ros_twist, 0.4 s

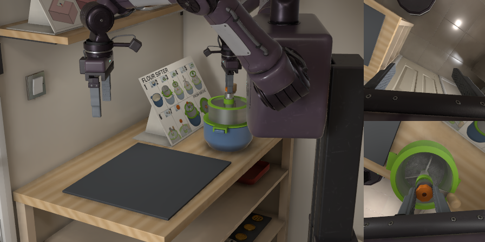R 181 -733 238, 0 0 -100, 18 -98 0, 31. L 492 144 465, 0 0 -100, 0 100 0, 110. Base. Camera 197 1490 927, 7 -93 -35, -100 -7 0

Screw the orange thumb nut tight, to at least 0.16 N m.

right_twist: {linear: {x: 0.000, y: 0.001, z: 0.000}, angular: {x: -0.01, y: 0.00, z: -2.07}}
right_gripper: {position: 0.027}
left_twist: {linear: {x: 0.000, y: 0.000, z: 0.000}, angular: {x: 0.00, y: 0.00, z: 0.00}}
left_gripper: {position: 0.110}
cmd_vel: {linear: {x: 0.000, y: 0.000}, angular: {z: 0.000}}
